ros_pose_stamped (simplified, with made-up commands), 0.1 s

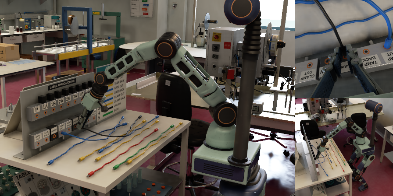R 692 87 81, 48 -1 -88, 1 100 -1, 13. Base. Camera -333 1477 678, 42 -87 -26, -89 -44 3
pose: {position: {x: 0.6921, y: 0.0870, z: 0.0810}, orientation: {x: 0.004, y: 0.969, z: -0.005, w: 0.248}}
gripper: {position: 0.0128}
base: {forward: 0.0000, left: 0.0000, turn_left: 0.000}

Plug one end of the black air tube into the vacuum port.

pose: {position: {x: 0.7066, y: 0.0870, z: 0.0810}, orientation: {x: 0.005, y: 0.965, z: -0.002, w: 0.261}}
gripper: {position: 0.0004}
